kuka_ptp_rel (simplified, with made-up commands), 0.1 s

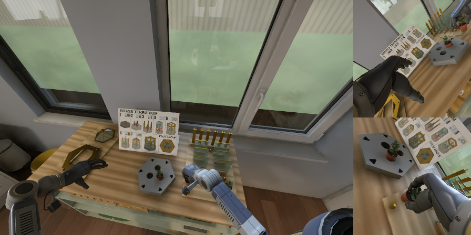R joints 88 15 -113 93 14 -50 0, 434 -103 61, 0 0 -100, 91 42 0, 31, tips 15 22 124, 24 68 126, 7 68 125, -10 40 59, -21 40 53. L joints 86 23 -51 83 72 -81 -75, 446 354 174, 26 -22 -94, -72 60 -34, 96, tips 15 12 123, 21 -106 124, 4 -106 125, -13 -107 122, -28 -104 102. Torso joints 732. Base. Camera 117 -7 802, 75 -7 -65, -9 -100 0

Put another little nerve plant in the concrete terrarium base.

R: PTP_REL {A1 -1.09, A2 -0.66, A3 1.84, A4 1.98, A5 -0.27, A6 -2.61, A7 -0.28}
R: GRIP(16.3)
